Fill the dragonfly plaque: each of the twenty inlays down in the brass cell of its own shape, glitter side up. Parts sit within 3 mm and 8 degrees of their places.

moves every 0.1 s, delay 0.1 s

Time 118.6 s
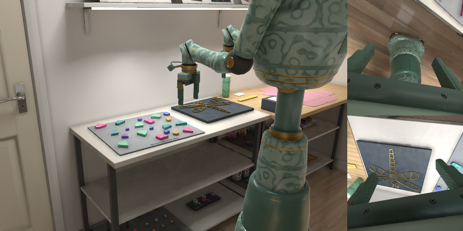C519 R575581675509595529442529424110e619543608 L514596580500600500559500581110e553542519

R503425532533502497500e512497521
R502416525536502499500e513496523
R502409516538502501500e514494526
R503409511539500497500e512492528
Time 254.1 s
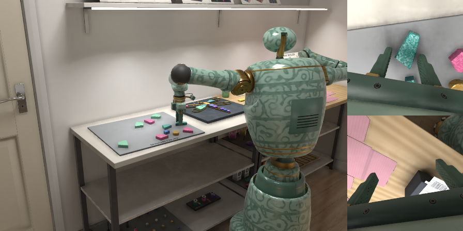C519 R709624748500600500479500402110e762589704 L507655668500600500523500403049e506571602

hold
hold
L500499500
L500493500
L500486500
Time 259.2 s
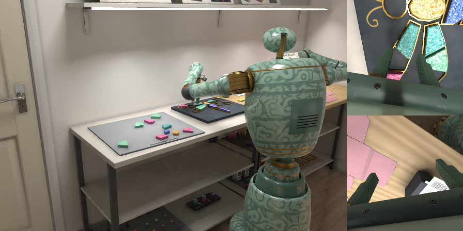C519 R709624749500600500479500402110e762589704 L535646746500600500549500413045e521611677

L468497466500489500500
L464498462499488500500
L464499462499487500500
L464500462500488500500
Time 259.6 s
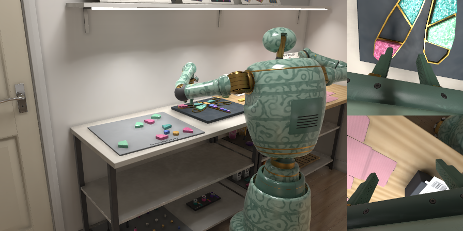C519 R709624749500600500479500402110e762589704 L520645731500600500565500424045e508608659

L464499462500488500500
L464499462499488500500
L465499462499488500500e492493462
L464500462500488500500
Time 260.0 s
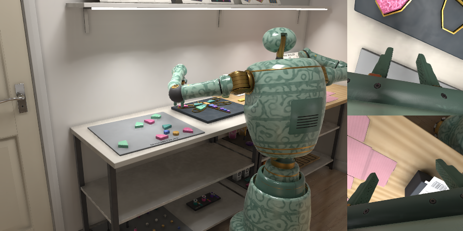C519 R709624749500600500479500402110e762589704 L504645714500600500578500437045e503604641

L464500462500488500500
L464500462500488500500
L464499462500487500500
L464499462500487500500
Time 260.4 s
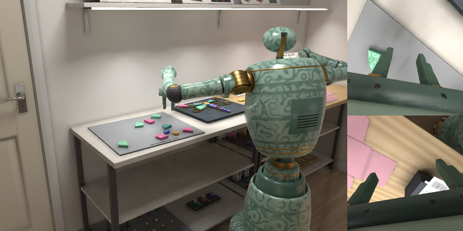C519 R709624749500600500479500402110e762589704 L488645698500600501588500452045e501598625

L464499462499488500500
L464499462499488500500
L464499462500488500500
L464499462500488501500
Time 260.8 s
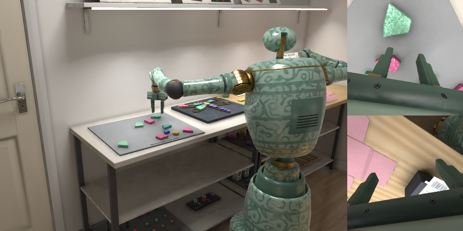C519 R709624749500600500479500402110e762588704 L472645682501600500595499470045e501589614

L464500462500488501500
L467502465500488500500
L471504469500488500500
L478506476500489501500
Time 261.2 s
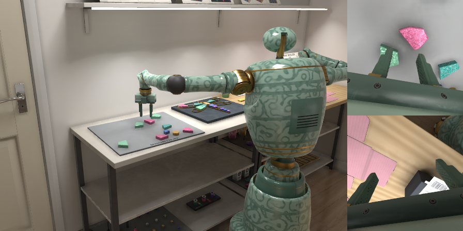C519 R709624748500600500479500402110e762588704 L457645667501600500599499488045e502584610

L486506484499491501500
L492506492499494500500
L497505497500498500500
hold
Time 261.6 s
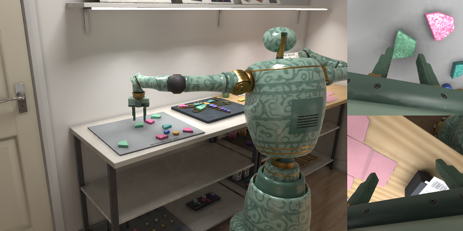C519 R709624748500600500479500402110e762589704 L452648661501600500600499499045e502584610

hold
hold
L500500500
hold
L501502500500500500514
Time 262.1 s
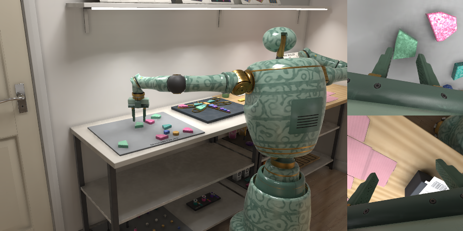C519 R709624749500600500479500402110e762589704 L452649661500600500600500499045e502584610

L501506500500499500500
L500510500
L500512500
L500511500
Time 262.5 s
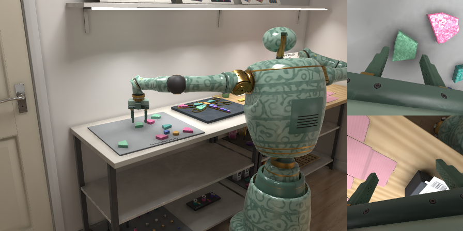C519 R709624748500600500479500402110e762589704 L452652661500600500600500500059e502585610

L500507500
L501504500
hold
hold
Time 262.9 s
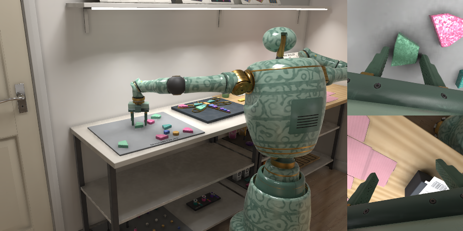C519 R709624748500600500479500402110e762589704 L452655661500600500600500500059e502586611

hold
L500499500500500500481
hold
hold
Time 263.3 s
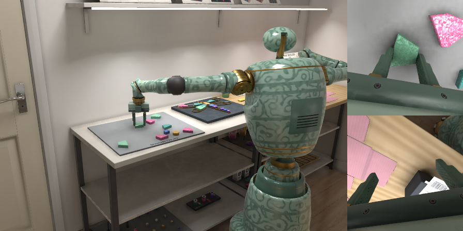C519 R709624748500600500479500402110e762589704 L452655661500600500600500500044e502586611

hold
L500496499
L500490499
L502482502500501500500
L505477506500504500500
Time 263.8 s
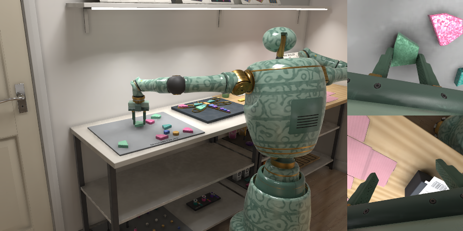C519 R709624748500600500479500402110e762589704 L452651661500600500600500499044e502585610

L511477512500508500500
L518481519500511500500
L525487528500513500500
L531493535500515500500
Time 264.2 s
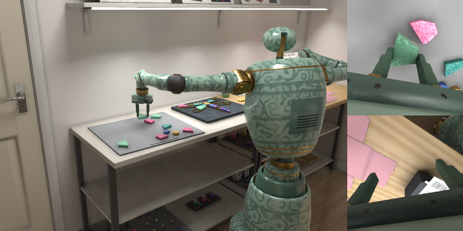C519 R709624748500600500479500402110e762589704 L459643670500600500599500484044e502585611

L533496538500516500500
L534498539500516499500
L535500539500516499500
L534500539500515500500
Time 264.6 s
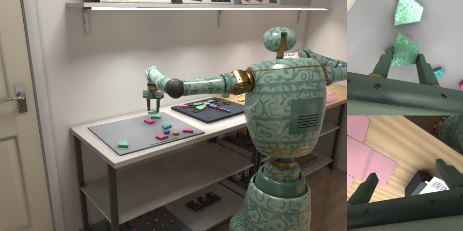C519 R709624748500600500479500402110e762589704 L474642686500600500592500461044e501593619

L534500539500515500500
L535500540501516499500e501517531
L535500539501516499500
L534500539500516500500
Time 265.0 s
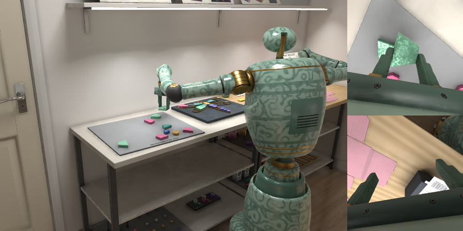C519 R709624749500600500479500402110e762588704 L489642703500600500580500440044e501601633

L534500539500516500500
L534500539500515500500
L535500539500515500500
L535500539501516500500
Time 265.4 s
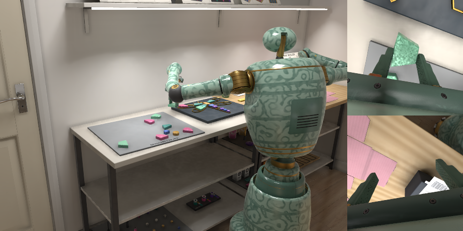C519 R709624748500600500479500402110e762588704 L504642720500600499564500423044e505606650

L534500539501516500500
L534501539501516500500
L532502536500516500500
L528504531500516500500
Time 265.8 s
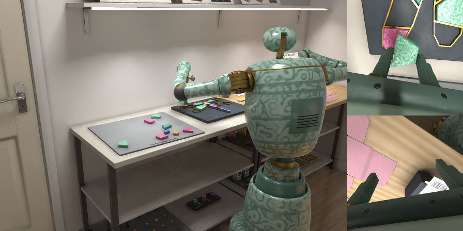C519 R709624749500600500479500402110e762588704 L519643737500600499543500410044e513608667

L521505524501514500500e519510524
L514506516501510499500
L508506508500506500500
L503504502
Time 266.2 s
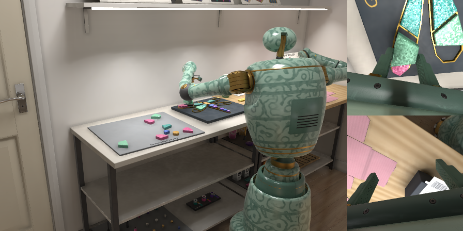C519 R709624749500600500479500402110e762589704 L526645745500600500529500404044e520611675

L501501500501501500500
L499500499
hold
hold
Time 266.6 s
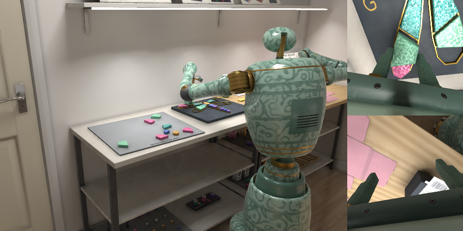C519 R709624749500600500479500402110e762588704 L526646745500600500528500404044e520612675

hold
L501504499
L501508499
L501510499
L500509500
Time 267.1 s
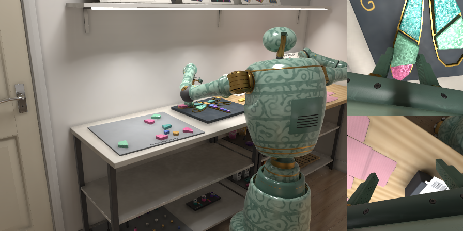C519 R709624749500600500479500402110e762588704 L526649744500600500528500404044e520614674

L500507500
L500505499
hold
hold
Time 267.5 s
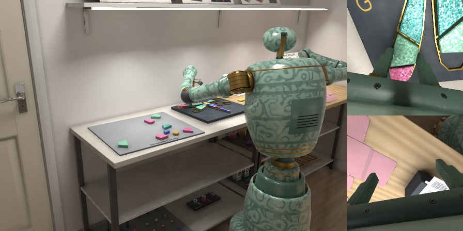C519 R709624749500600500479500402110e762588704 L526651744500600500528500404044e521615674

hold
L500500500500500500515
hold
hold
hold
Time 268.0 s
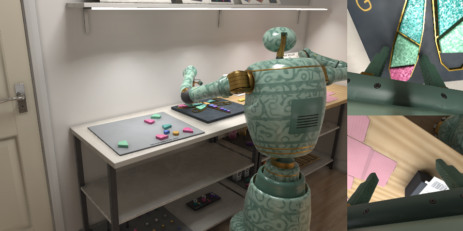C519 R709624749500600500479500402110e762588704 L526652745500600500528500404059e521616674

L500495499
L500487499
L499484497500497500500
L497487494500494500500
L493491487500489500500
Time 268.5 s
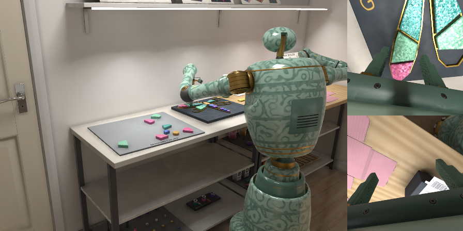C519 R709624749500600500479500402110e762588704 L526647744500600500531500405059e519612673

L488494478500483500500
L483496470500476500500
L479497463499471499500e479494464
L477498459499467499500
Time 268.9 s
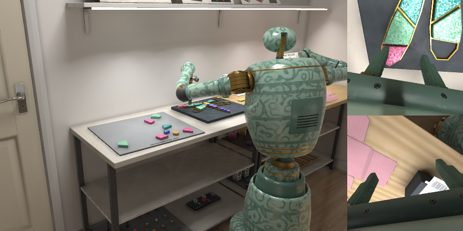C519 R709624749500600500479500402110e762589704 L520645734499600501557501418059e510609661

L476499458500464500500
L476500458500463500500
L477500458499463499500
L477500458499463499500
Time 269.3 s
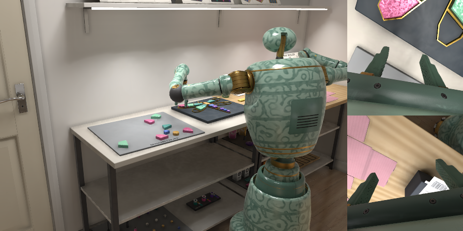C519 R709624748500600500479500402110e762589704 L509645716500600501591501458059e503603642

L476499459500463500500
L476499458500463500500
L476499458500464500500
L477499459499464500500
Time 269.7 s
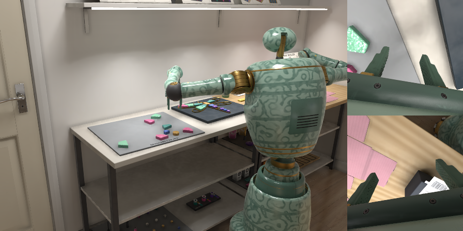C519 R709624748500600500479500402110e762589704 L499645698500600501599500513059e500594623

L477499459499463500500
L477499459500463500500
L476499458500464500500
L476499458500464500500
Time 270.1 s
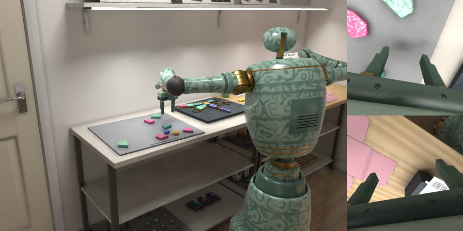C519 R709624748500600500479500402110e762589704 L488645680500600500577500563059e503583608

L477500459500463500500
L477499459500463500500
L476499459500464500500
L476499459500464500500
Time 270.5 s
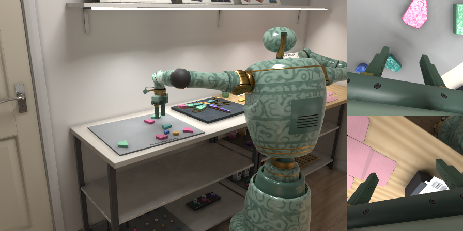C519 R709624749500600500479500402110e762589704 L478644663500600500532500595059e508571598

L477500459500463500500
L477500458500463500500e510487488
L476499458500463500500e508491490
L476499459500464500500
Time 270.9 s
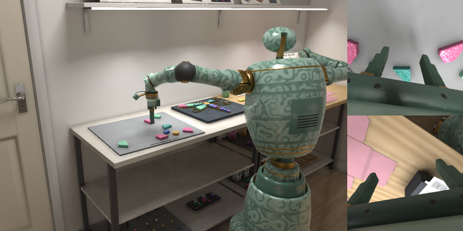C519 R709624749500600500479500402110e762589704 L467645645500600501477500597059e512565592

L477500459499464500500
L477499459499463501500
L477499459500463501500
L476499458500464500500
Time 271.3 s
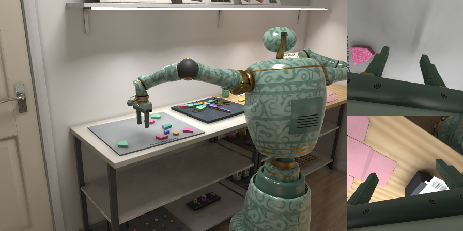C519 R709624749500600500479500402110e762588704 L457645627500600500429500570059e514562591

L476500459500464500500
L476500460499464500500e495509504
L476501458499463501500e494515502
L478503461500465501500e493521501
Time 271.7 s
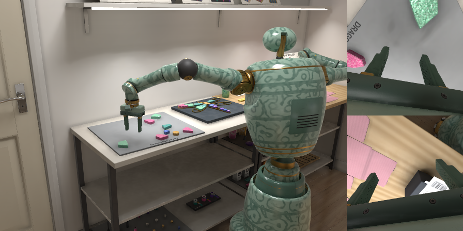C519 R709624749500600500479500402110e762588704 L446645610501600500403501523059e512566593

L481504466500469501500e493523502
L486506475500476500500e493523504
L491507483499483500500e494519504
L495507491499490500500e497513503
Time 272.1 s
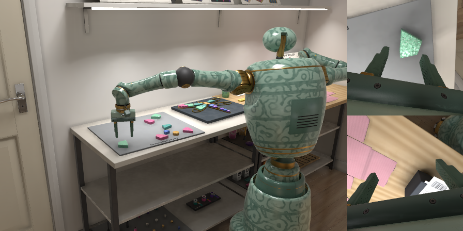C519 R709624748500600500479500402110e762588704 L439647597500600501402500480059e509576594

L498505496e499508501
hold
hold
L500500500
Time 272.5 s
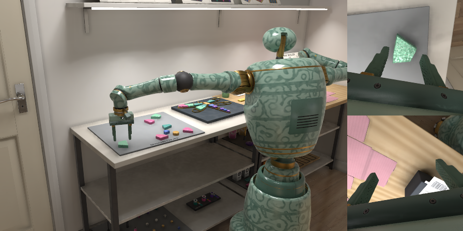C519 R709624749500600500479500402110e762589704 L438648595500600500403500474059e508578595

hold
hold
L501509500
L501517499
L501516499
